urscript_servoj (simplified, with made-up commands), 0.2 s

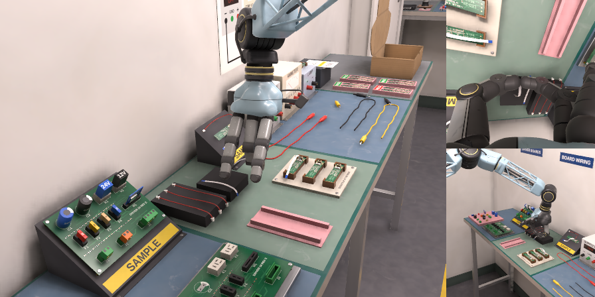R joints -14 67 -47 71 -121 -73 36, 861 -83 72, -6 23 -97, -21 95 24, 0, tips 0 -12 158, 30 117 164, 0 9 160, -30 115 165. Torso joints 580. Camera 477 637 507, 49 -75 -44, -85 -52 -5
servoj([-0.2428, 1.1774, -0.8189, 1.2429, -2.1140, -1.2749, 0.6318])
rq_move(255)
set_thumb([0.000, -0.012, 0.158])
set_index([0.030, 0.117, 0.164])
set_middle([0.000, 0.009, 0.160])
set_ring([-0.030, 0.115, 0.165])
set_torso([0.580])

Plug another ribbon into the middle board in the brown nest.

servoj([-0.2378, 1.1600, -0.8138, 1.2723, -2.1778, -1.2457, 0.4129])
set_thumb([0.000, -0.010, 0.157])
set_index([0.030, 0.115, 0.166])
set_middle([0.000, 0.005, 0.159])
set_ring([-0.030, 0.113, 0.166])
